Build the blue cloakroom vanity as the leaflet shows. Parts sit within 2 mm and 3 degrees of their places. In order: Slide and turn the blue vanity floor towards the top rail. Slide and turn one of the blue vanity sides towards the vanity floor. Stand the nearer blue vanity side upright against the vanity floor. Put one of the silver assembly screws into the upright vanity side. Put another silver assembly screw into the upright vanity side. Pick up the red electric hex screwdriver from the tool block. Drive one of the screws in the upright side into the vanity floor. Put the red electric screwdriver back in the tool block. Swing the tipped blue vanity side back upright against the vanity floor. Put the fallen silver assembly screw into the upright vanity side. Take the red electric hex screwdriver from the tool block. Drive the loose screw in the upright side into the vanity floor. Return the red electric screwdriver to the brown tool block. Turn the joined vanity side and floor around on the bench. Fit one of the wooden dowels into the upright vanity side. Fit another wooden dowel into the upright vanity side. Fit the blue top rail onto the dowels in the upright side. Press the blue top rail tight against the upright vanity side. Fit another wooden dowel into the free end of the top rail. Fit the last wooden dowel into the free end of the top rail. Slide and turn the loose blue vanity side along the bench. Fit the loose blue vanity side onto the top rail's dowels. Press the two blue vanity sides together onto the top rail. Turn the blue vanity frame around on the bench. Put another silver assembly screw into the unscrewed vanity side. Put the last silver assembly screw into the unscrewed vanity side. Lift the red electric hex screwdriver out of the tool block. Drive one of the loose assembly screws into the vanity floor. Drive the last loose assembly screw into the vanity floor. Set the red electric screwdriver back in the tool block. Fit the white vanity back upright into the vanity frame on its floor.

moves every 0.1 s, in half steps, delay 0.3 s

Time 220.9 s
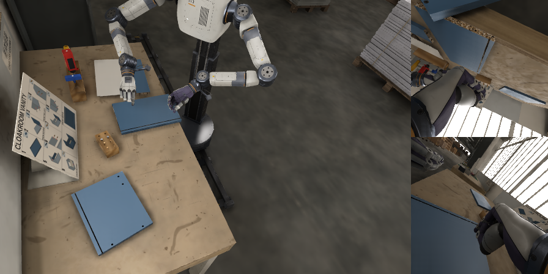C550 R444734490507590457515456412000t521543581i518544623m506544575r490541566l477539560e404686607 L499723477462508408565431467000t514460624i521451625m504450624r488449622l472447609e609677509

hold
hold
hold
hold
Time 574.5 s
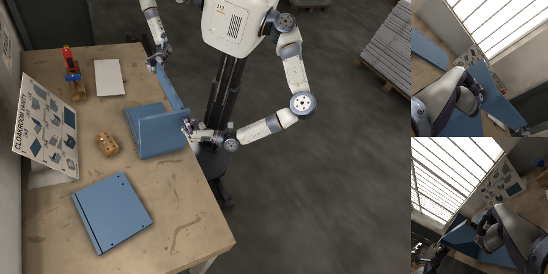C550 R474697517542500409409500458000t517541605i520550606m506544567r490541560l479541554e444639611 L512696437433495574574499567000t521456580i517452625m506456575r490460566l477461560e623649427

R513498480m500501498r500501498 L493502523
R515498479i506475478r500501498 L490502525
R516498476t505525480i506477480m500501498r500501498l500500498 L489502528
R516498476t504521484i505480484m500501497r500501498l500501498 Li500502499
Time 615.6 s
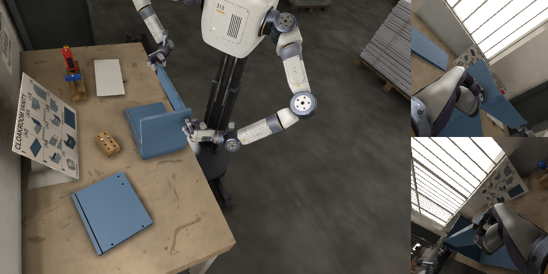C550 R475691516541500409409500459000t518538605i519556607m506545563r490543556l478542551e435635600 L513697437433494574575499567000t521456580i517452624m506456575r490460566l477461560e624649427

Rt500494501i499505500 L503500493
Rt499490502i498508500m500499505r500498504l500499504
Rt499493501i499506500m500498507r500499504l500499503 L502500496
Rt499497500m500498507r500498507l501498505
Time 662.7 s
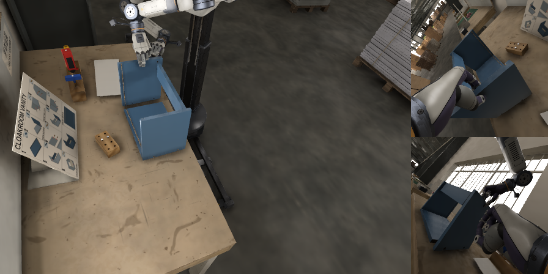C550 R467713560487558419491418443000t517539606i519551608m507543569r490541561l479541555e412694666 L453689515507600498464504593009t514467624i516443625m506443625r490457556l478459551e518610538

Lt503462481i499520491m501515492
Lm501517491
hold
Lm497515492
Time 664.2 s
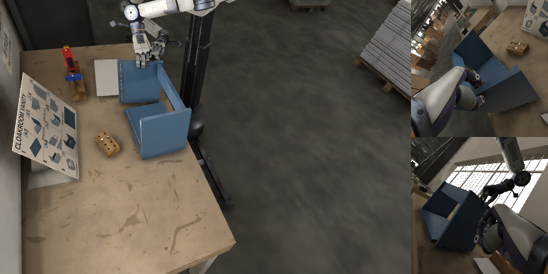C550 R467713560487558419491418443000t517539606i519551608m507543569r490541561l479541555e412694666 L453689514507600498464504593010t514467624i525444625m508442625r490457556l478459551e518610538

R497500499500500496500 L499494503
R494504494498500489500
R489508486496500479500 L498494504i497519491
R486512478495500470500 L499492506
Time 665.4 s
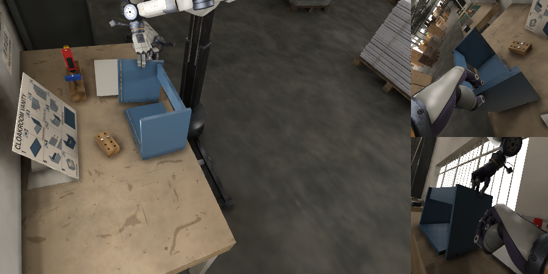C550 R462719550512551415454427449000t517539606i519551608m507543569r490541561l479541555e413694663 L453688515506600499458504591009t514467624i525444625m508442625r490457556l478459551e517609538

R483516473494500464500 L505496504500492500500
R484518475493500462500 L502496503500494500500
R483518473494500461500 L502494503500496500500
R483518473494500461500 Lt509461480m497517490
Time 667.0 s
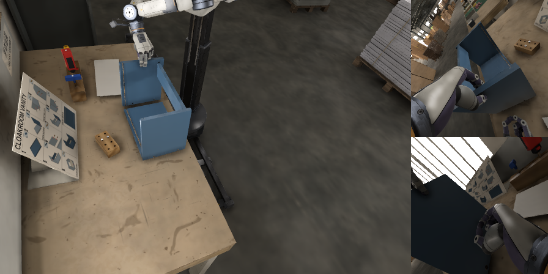C550 R450731526543502410410496457000t517539606i519551608m507543569r490541561l479541555e422697645 L455688516507600499452504587010t517468624i525443625m510443625r490457556l478459551e516610538

R506500487
hold
R500500500
hold
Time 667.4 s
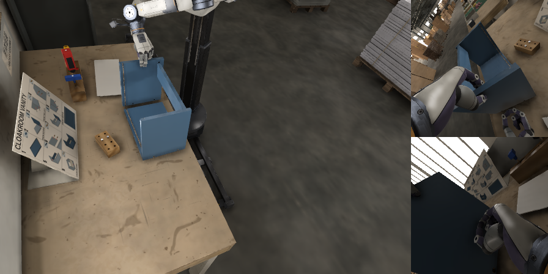C550 R452732522543499410410500457000t517539606i519551608m507543569r490541561l479541555e425697641 L455688516507600499452504587010t517468624i525443625m510443625r490457556l478459551e516610538

hold
hold
hold
R503498501
Lt508461479i495518491
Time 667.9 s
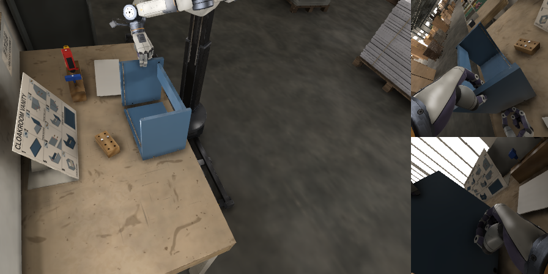C550 R452732522543499410410500457000t517539606i519551608m507543569r490541561l479541555e426697641 L455688516507600499452504587010t517468624i525443625m510443625r490457556l478459551e516610538

hold
L501494502
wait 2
R502500499 Lt503462480i496521491m496515492
R502500496 L501496502
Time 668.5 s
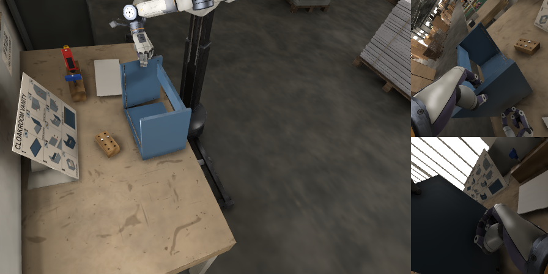C550 R452732522543499410410500457000t517539606i519551608m507543569r490541561l479541555e426697641 L455688516507600499452504587009t520467624i523441625m509444624r490457556l478459551e516610538

R505498492
R507498489
R509500487 L501496502500498500500t502463481m499514492
R509500487 L500498500
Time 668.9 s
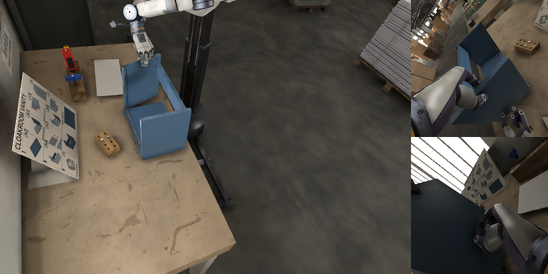C550 R452732521543499410410500457000t517539606i519551608m507543569r490541561l479541555e426697640 L455688516507600499452504588008t520466624i516441625m506444624r490457556l478459551e517610538

R509500487
R508498486 Lt502463481
R506500487
R506498487 L501498502
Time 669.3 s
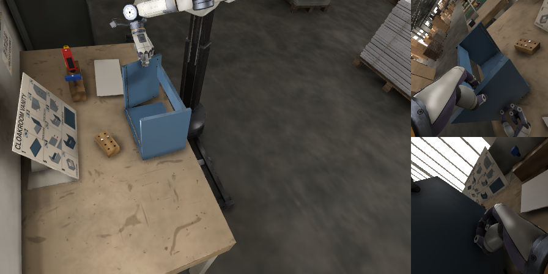C550 R454732519543499410410500457000t517539606i519551608m507543569r490541561l479541555e428697637 L455688516507600499451504587009t518466624i516441625m505444624r490457556l478459551e516610538

R506500487
R506498487 Lt503463481i503521491
R507498489t501506497i501494496 L500498500
R507498489t503517489i504484488
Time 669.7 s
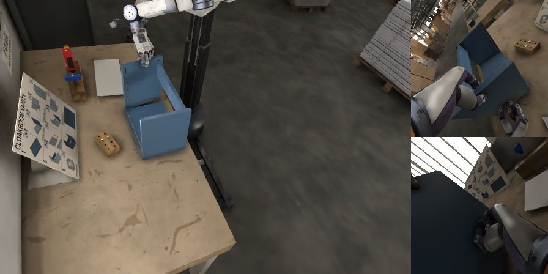C550 R455732516543499410410500457000t517540605i519551608m507543569r490541561l479541555e430696635 L455689516507600499451504587009t516467624i516442625m505443625r490457556l478459551e516610538

R506500491t505526479i506477479m500501498r500500498l500500499 L502498499
R505500492t505528478i506476478m500500497r500500497l500500498 L502496499
R505500492m500500497 L502496496t504462480
Rm500500497r499501498l500501498 L502496496
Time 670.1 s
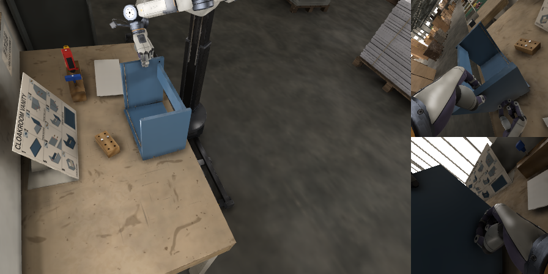C550 R456732514543499410410500457000t517540605i520550606m507543568r490541561l479541555e432696633 L455689516507600499451504587010t514467624i516443625m505443624r490457556l478459551e516610538

R502498496t506527477r499501498l500501498 L502496496
R502498496t505524480i505478480m500501498 L503496498
Rt505523482i505479482m500501499r500501499 L503496498
R503498498m500501500r500501500 L502496499
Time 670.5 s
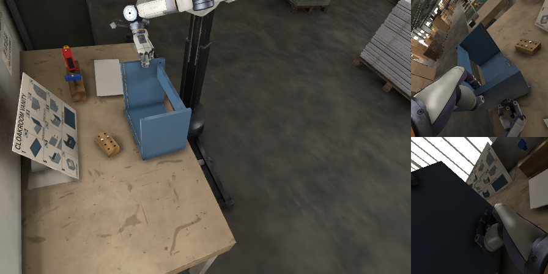C550 R456732513543499410410500457000t517542606i520550607m507544564r490542558l478541553e432696632 L456689515507600499451504587010t512467624i517443625m505442624r490457556l478459551e517610538

R503498498t504520485i505482485m500501498r500501498l500501498
Rt503516488i504485488m500501497
Rt503513490i504488490r500501498l500501498
Rt502511491i503490492m500501498r500501498l500501498
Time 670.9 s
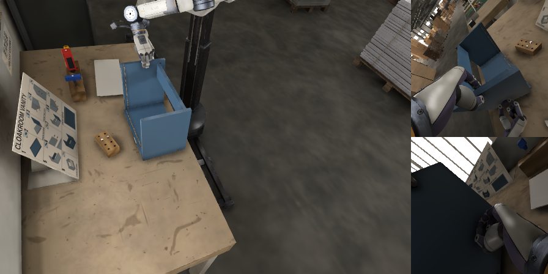C550 R456732512543499410410500457000t517541606i520550607m507545563r490543556l478542551e433696632 L456689514507600499451504587010t512467624i517443625m505442624r490457556l478459551e517610538

Rt502507494i502494495m500501498r500501498
R502498499t501502498i501499499m500501498r500501498l500501498
Rt500499500i500502501m500500501r500501500l500500501 L500496500
R499500498t500499500m500498504r500499503l501498503 L496496498
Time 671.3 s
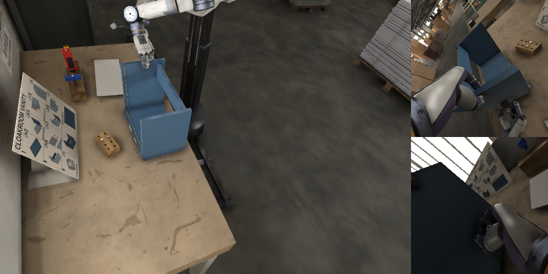C550 R456732512543499410410500457000t517541605i519550606m507546560r490544554l477543549e433696632 L456689514507600499451504587010t512467624i517443625m505442624r490457556l478459551e517610538

R496500498i500501501m500498506r500499505l502497505 L495498496
R493502497m500498506r500498505 L493498497
R492502495t501505497i501496498m500499505r500499504l501499503 L493500497
R493502497t503516489i504486490 L493498497t504462481i503521491
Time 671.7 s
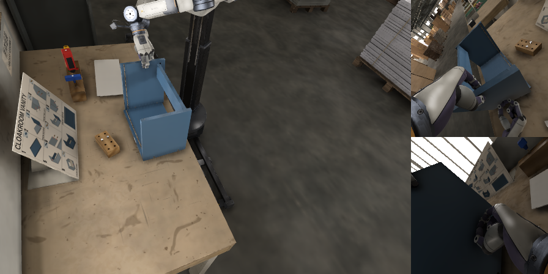C550 R456732512543499410410500457000t517539605i520552606m507545562r490543555l478542550e433696631 L456689513507600499451504587010t512467624i517443625m505442624r490457556l478459551e517611538

R495500496t504520485i504483486m500501498r499501499l500500499 L494498494
R496502498t503515489i503488490m500500497r500501497 L494498494i502520491
R496502498t502511493i503492494m500500497l500501498 L493498497t503461480i500516493m499516492
R496502498t501506496i502496497m500500497r500501498l500501498 L493496497
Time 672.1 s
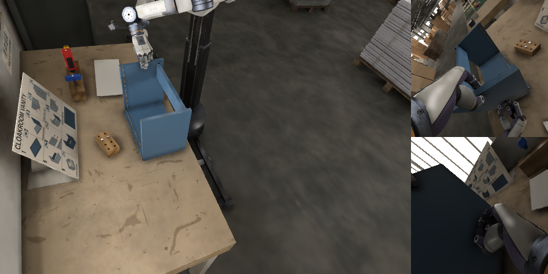C550 R455733511543499410410500457000t517540604i520550606m507544567r490542560l479541554e433695631 L454690513507600499451504587010t513467624i520443625m506442624r490457556l478459551e515612539

R496502498t501501499i501500500r499501498l500501498 L496496498i501518492m501515493
Rt500498500i500503501m500501498r499501498 L497496499i497512495m503513494
Ri499503502m500501501r500499500l500500501
Rm500500503r500499502l501499502 Lt505462481i497513495m500517491
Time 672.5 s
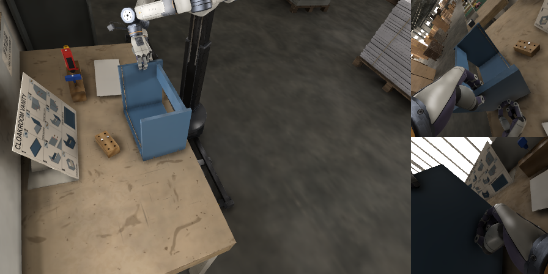C550 R454733511543499410410500457000t517540604i521550605m507544563r490543557l478542551e433695630 L453690511507600499451504587009t511468624i525444625m502442624r490457556l478459551e514613539

Rt502511494i502491494m499499504r500499504l501499503
Rt504522485i504481485 Lt505463481i497515494m499519490
Rt505526479i506478480m499500500r501500500l500500501 Lt505463481m496521488
Rt505522483i506481484m500500497r500501497l500501498 Lt506463481m498519490
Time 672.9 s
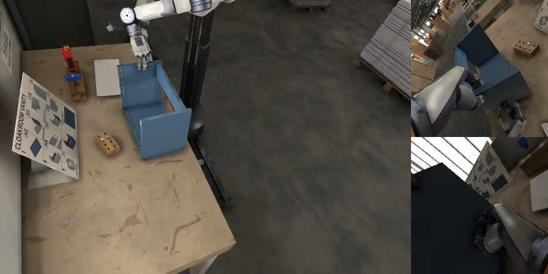C550 R454733511543499410410500457000t517539604i520552606m507545564r490542557l478541552e433695630 L453690511507600499451504587010t512466624i525442626m508441625r490457556l478459551e514613539

Rt504518487i505484488 Lm503514493
Rt503514490i504487491m501500497l500501498 L500496500t507462480m500517491
Rt502509493i503491494m500501497r500501498l500501498 Lm497520489
R500500500t501505496i502495497r500501498 L498496501
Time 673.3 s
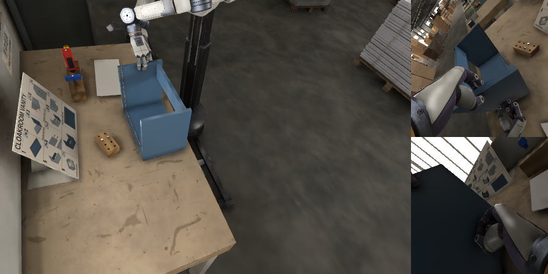C550 R454733511543499410410500457000t517541604i520551605m506544564r490543557l478541552e433695630 L453690511507600499451504587009t512467624i525443625m507441625r490457556l478459551e514613539

Rt500500499i501500500m500501497r500501498l500501498 L498496501
Rt500497501i500503502m500501499l500500499 Lt508462481m499518491
Rt500497501m500500503r500499502l501499502
Rm500499506r500498504l501498504
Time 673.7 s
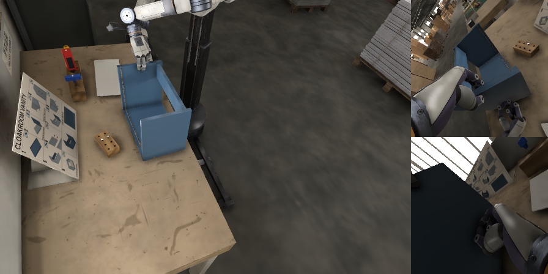C550 R454733510543499410410500457000t518541604i521551605m506545560r490544555l478543550e433695630 L452690511507600499451504587009t512467624i525443626m506441625r490457556l478459551e514613539

Rt502511494i502490494m500499506r500498505l501498504
Rt504522484i505480484r500499503
Rt505526479i507478480m500500501r499500500l501500500 Lt509462480i496516493m500517491
Rt504522482i506481484m500500497r500501497l500501498
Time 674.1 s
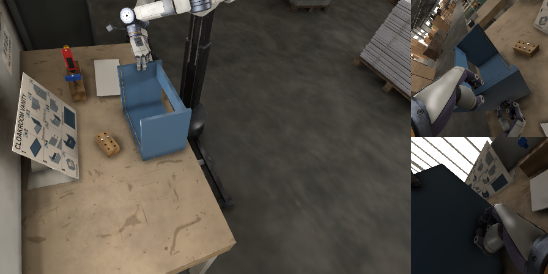C550 R454733510543499410410500457000t517538605i520553606m506545564r490542557l478541552e433695630 L452690511507600499451504587010t512467624i525442626m505442625r490457556l478459551e514613539

R502498499t503518486i505484488 L502496499m502515493
Rt502514490i504488491l500501498 Lm504513494
R502498496t501509493i503492494m500501497r500501498l500501498 L503496498i495517493m503514493
Rt501505496i502496497r499501498 L502496496m500518491
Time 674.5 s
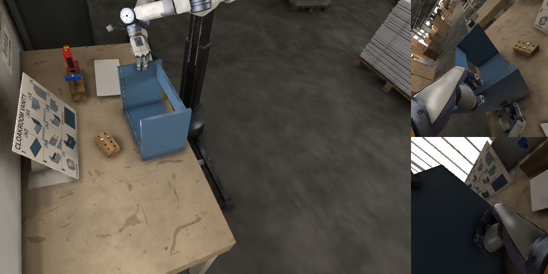C550 R453733511543499410410500457000t518541604i520551605m506544564r490542557l478541552e433695630 L452690511507600499451504587010t513467624i525442626m501442625r490457556l478459551e514613539

R502500499t500500499i501500500m500501497r499501498l500501498
R502500499t499497501i500503502m500501499l500501499 L501496497i496519492m498519490
Rt501509495i501493496m500499503r500499502l501499502 L502496499i497518492m495521488
Rt504520486i504483487m500499505r500499503l501498503 L503496498m497520489
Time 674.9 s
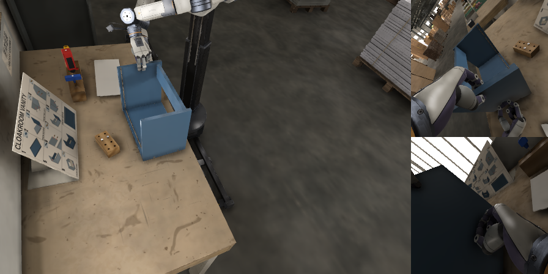C550 R454733510543499410410500457000t518540604i521551605m506545561r490543555l478542550e433695629 L453690510507600499451504587010t516466624i524442626m509442625r490457556l478459551e514613539

R502500499t505526479i506478480m500499503 Lm501517492
Ri506477481r500501500l500500501 L502496499i496517493m499518491
R502498499t505526479l500501500 L500496500m497519490
Rt505526479i506476480m500501499 L500496500m496520489
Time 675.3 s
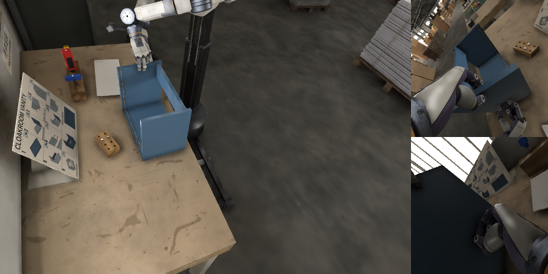C550 R454733510543499410410500457000t518541604i520551605m507545564r490542557l478541551e433695629 L453690510507600499451504587010t516467624i525442626m507442625r490457556l478459551e515613539

Rt505526478r500500499
Ri506476478
Rt505523481i506478482m500501498r500501498l500501498 Li497518492m499518490
Rt504519485i505482486m500501497r500501498
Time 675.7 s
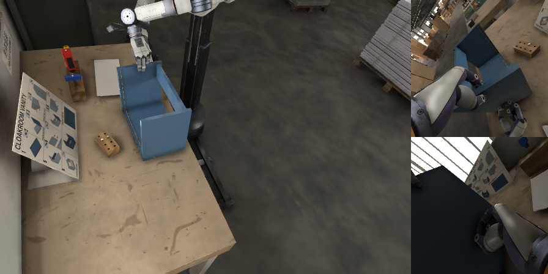C550 R454733510543499410410500457000t518542605i519551606m507545563r490543557l478542551e433695629 L453690509507600499451504587010t516466624i524442626m507442625r490457556l478459551e515613539

Rt503515489i504485490r500501498
Rt502510492i503490493m500501498r500501498l500501498 L500494500i496517493m495521488
Rt501506495i502494496m500501498
Rt500501498i501499499m500501498r500501498
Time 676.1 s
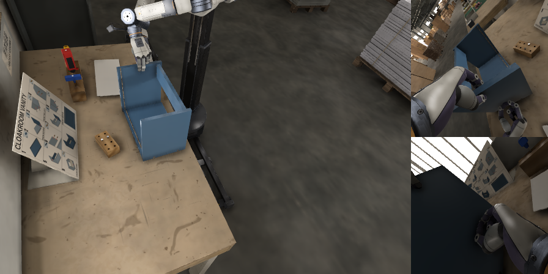C550 R454733510543499410410500457000t518542605i519551606m507546560r490544555l478543550e433695629 L453690510507600499451504587010t517467624i525442626m510442625r490457556l478459551e515613539

R503500501t502511492i502490493m500499502r500500501l501499501 Li494516493m498518490
Rt504521484i502482486m500498504r500499502l501498503 L501494502
Rt505526479i505477480
R503500501t506526479 L503494501i496517493m496520488
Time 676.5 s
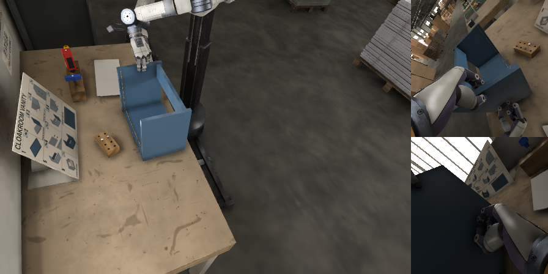C550 R454733510543499410410500457000t517541604i522551605m507547559r490544553l477544548e433695629 L453690509507600499451504587010t516467624i527443626m506442625r490457556l478459551e515613539

Ri506476479 L503494501
Rt506526478 Lt506462480m497520489
R503500501i506476478 Lm501516491
Ri506475478 L504496502
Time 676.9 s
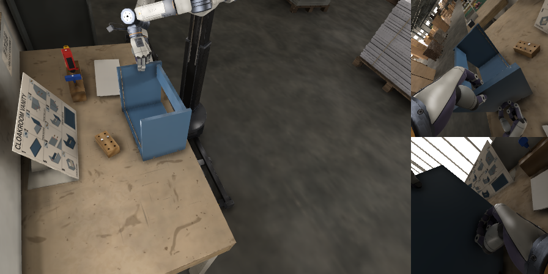C550 R454733510543499410410500457000t517542605i520551606m507545563r490543556l478542551e434695629 L453690509507600499451504587010t516467624i524442626m506442625r490457556l478459551e515613539

R503498501i506476477 Li496518492m499518490
R503498501t506522481i506478481m500501498r499501498l500501499 Lm496521488
Rt505518485i505482485m500501497l500501498 Lm498519489
Rt504514488i504486489r500501498 L502496503m501517491
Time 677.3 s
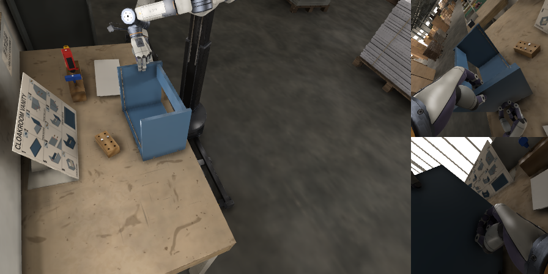C550 R454733510543499410410500457000t517542605i520551607m507545563r490543556l478542551e434695629 L454690510507600499451504587010t516466624i525442626m509441625r490457556l478459551e516613538

Rt503510492i503490493m500501498r500501498l500501498
Rt502505495i502494496m500501498r500501498 Lm499518490
Rt501501498i501499499m500501498 Lm497520489
R501500502t500497500i499502501m500500501r500501501l501499501
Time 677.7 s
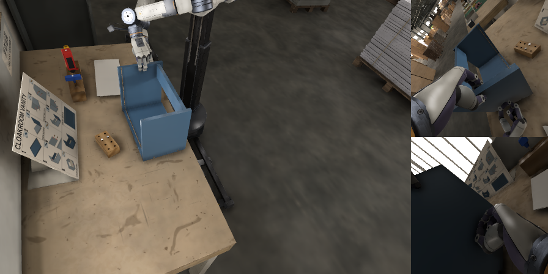C550 R454733510543499410410500457000t517541605i519551606m507546560r490544554l477543549e434695629 L454690510507600499451504587010t516466624i524442626m507441625r490457556l478459551e516613538

Ri498503502m500499504r500499503l501498503
Rm500498506r500499505l501498505 Lm499519490
Rt501505497i501496497m500498506r500498505l501498505
Rt503517489i503485489m500499504 Lm501517491
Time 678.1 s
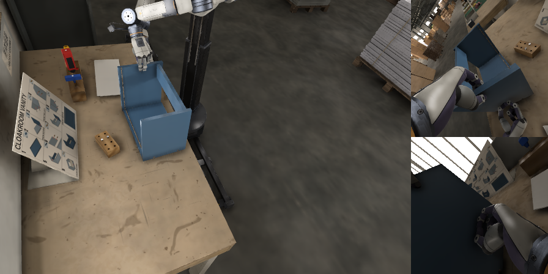C550 R455733510543499410410500457000t517539605i520552606m507546559r490544554l478543548e434695629 L454690510507600499451504587010t516466624i524442626m506441625r490457556l478459551e516613538

R503498501t505525481i505478480m500500501r500500501l501500501 L501498502m504514493
Rt504521484i504481484m500500497r500501497l500501498 Lm503515492
Rt504517488i505485488r500501497 Lt505463480m499518490
R503500501t503513491i504488491m500500497l500501498 L500496500
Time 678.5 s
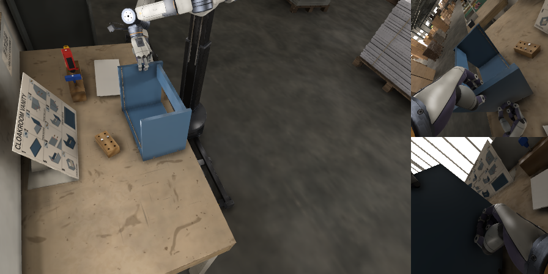C550 R455734510543499410410500457000t517541603i520551605m507544566r490542559l478540554e434695629 L454690510507600499452504587010t516466624i524442626m505441625r490457556l478459551e516613538

Rt502508494i503492494m500501497r499501498l500501498 L502498499
Rt502503497i502496497r499501498 Lm502516492
Rt501499500i501501500m500501497r500501498l500501498
Rt501497501i501503501m500501500l500500499
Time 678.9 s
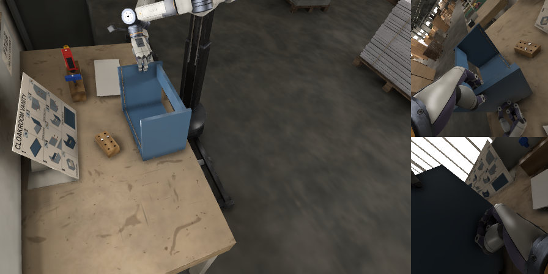C550 R455733510543499410410500457000t516541604i519551606m507544562r490543556l478542551e434695629 L454690509507600499451504587010t515466624i524442625m502441625r490457556l478459551e516613538

Rm500500503r500499502l501499502
Rm500499506r500498504l501498504
Rt501511494i501491494m500499506r500498505l501498504
Rt504522485i504481485m500499503r500499502
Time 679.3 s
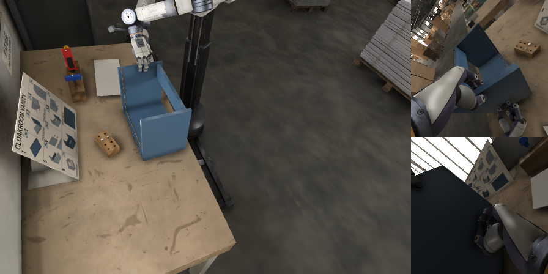C550 R455733510543499410410500457000t517539604i521552606m507546560r490544554l478543549e434695629 L454690509507600499451504587010t515466624i524442626m502441625r490457556l478459551e516613538

Rt505526480i506478480m500500499r500501500l500501500 Lt505463481
Rt504522483i505481485m500500497r500501497l500501498
Rt504518487i505484488 L501500502t503471487i497514494m502514493
Rt503514490i504487491m500500497r500501498l500501498 L501498502t501490497i499505498m501504498
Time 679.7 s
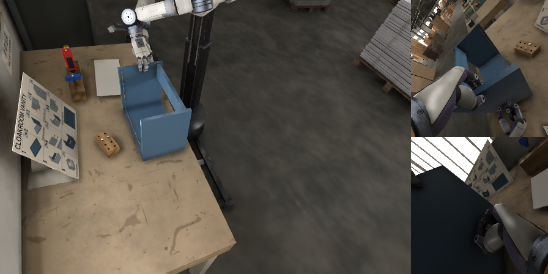C550 R455734510543499410410500457000t517541604i520551605m507544566r490541559l478540554e434695629 L454690509507600499451504587010t515466624i524442626m502441625r490457556l478459551e516613538

Rt502509493i503491494r500501498l500501498 Lt500501500i500499500m500499500
Rt501505496i502495497m500501497r499501498l500501498 Lt500503500i500497500m499497500
Rt500500499i501500500m500501497r499501498l500501498 Lt500504500i500495500m499495500
Rt499497501i500503502m500501499 Lt500514500i500484500m500483500r500500503l500500503
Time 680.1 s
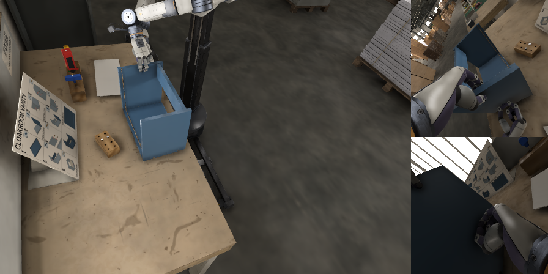C550 R455733510543499410410500457000t517541604i520551605m507544562r490543556l478542551e434695629 L454690509507600499451504587011t515467624i524441626m503441625r490457556l478459551e516613538

Rm500500503r500499502l501499502 Lt500512500i500486500m502488500r500501504l500501503
Rm500499505r500498504l501498504 Lt500508500i500491500m503493500r500502507l501502506
Rt502511494i502490494m500499506r500498505l501498504 Lt500502500i500498500m503499500r500501504l500501504
Rt504522484i504481484r500499503 Lr500499503l500500503
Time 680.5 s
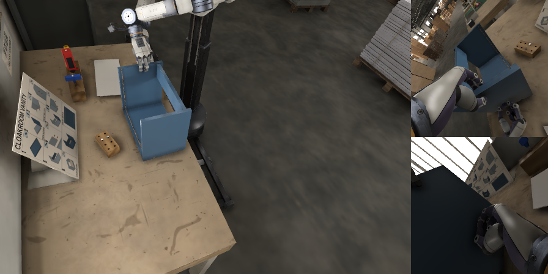C550 R455733510543499410410500457000t517539604i521552606m507545560r489544554l477543549e434695629 L454690509507600499451504587032t515477624i524430626m502429626r490458558l478459552e516613538

Rt506526479i507478480m499500500r500501500l501500500 Lt500499500m501500500r500500502l500500502
Rt505522482i506481484m500500497r500501497l500501498 Lr500500502
Rt504518486i505484487
Rt503514490i504488491m500500497r500501498l500501498 Lr500501501l501500501
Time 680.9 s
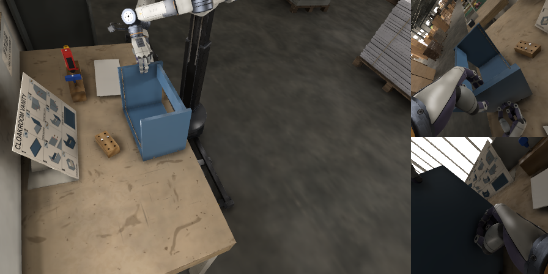C550 R455733510543499410410500457000t517540604i520551605m507544566r490542559l478541553e434695629 L454690509507600499451504587041t515482624i524425626m506426625r490458563l478460557e516613538

Rt502509493i503492494m500501497r500501498l500501498 Lr500501501
Rt501505496i502496497r500501498 Lr500501501
Rt500500499i501500500m500501497r500501498l500501498
Rt500497501i501503502m500501499l500501499
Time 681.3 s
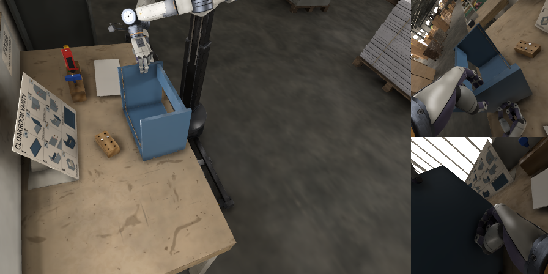C550 R455733510543499410410500457000t517541604i520551606m507544562r490543556l478542551e434695629 L454690509507600499451504587040t515481624i524425626m506426625r490459565l479461559e516613538

Ri499503502m500500503r500499502l501499502
Rm500499506r500498504l501498504
Rt502511493i502491494m500498506r500498505l501498504
Rt504522484i504481484r500499502
